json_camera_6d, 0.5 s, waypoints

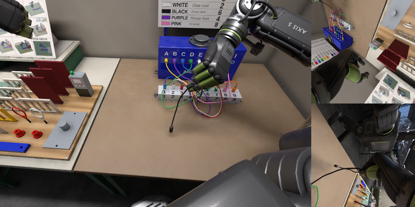R 103 -46 400, -63 48 61, -7 75 -66, 0, tips 12 42 125, 17 50 125, 6 45 63, -10 43 56, -22 41 51. L -405 -217 418, -37 -15 92, -84 -37 -40, 14, tips 15 -26 124, 15 -68 126, 6 -43 74, -10 -40 66, -21 -39 60. Base. Head -26 49. Camera 505, 0 -66 -75
{"right": {"position": [0.103, -0.046, 0.400], "rotation": [0.773, 0.457, 0.440, -0.071, 0.752, -0.656], "gripper": 0.000, "thumb": [0.012, 0.042, 0.125], "index": [0.017, 0.050, 0.125], "middle": [0.006, 0.045, 0.063], "ring": [-0.010, 0.043, 0.056], "little": [-0.022, 0.041, 0.051]}, "left": {"position": [-0.405, -0.217, 0.418], "rotation": [-0.396, 0.918, -0.007, -0.842, -0.367, -0.397], "gripper": 0.014, "thumb": [0.015, -0.026, 0.124], "index": [0.015, -0.068, 0.126], "middle": [0.006, -0.043, 0.074], "ring": [-0.010, -0.040, 0.066], "little": [-0.021, -0.039, 0.060]}, "base": [0.000, 0.000, 0.000], "head": [-0.452, 0.851]}

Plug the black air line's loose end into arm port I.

{"right": {"position": [0.103, -0.046, 0.400], "rotation": [0.773, 0.457, 0.440, -0.072, 0.752, -0.656], "gripper": 0.000, "thumb": [0.017, 0.067, 0.115], "index": [0.021, 0.027, 0.114], "middle": [0.006, 0.044, 0.063], "ring": [-0.010, 0.043, 0.056], "little": [-0.021, 0.041, 0.051]}, "left": {"position": [-0.405, -0.217, 0.417], "rotation": [-0.396, 0.918, -0.008, -0.842, -0.367, -0.397], "gripper": 0.014, "thumb": [0.016, -0.025, 0.124], "index": [0.015, -0.068, 0.125], "middle": [0.006, -0.043, 0.074], "ring": [-0.010, -0.040, 0.066], "little": [-0.021, -0.039, 0.060]}, "base": [0.000, 0.000, 0.000], "head": [-0.450, 0.851]}
